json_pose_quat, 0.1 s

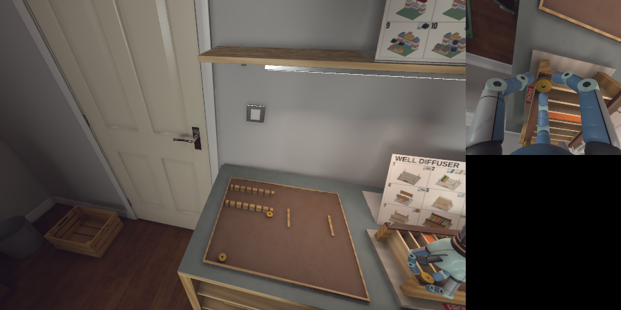R 376 -250 992, -2 -1 -100, 98 -21 -1, 36, tips 0 -26 146, 22 13 146, -23 13 146. Base. Camera 55 229 1574, 78 18 -60, 22 -98 0
{"arm": {"position": [0.376, -0.250, 0.992], "rotation": [0.000, -0.778, -0.628, 0.011], "gripper": 0.036, "thumb": [0.000, -0.026, 0.146], "index": [0.022, 0.013, 0.146], "middle": [-0.023, 0.013, 0.146]}, "base": [0.000, 0.000, 0.000]}

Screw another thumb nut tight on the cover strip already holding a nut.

{"arm": {"rotation": [0.002, -0.611, -0.792, 0.009], "thumb": [0.000, -0.027, 0.147], "index": [0.021, 0.012, 0.146], "middle": [-0.023, 0.013, 0.147]}}
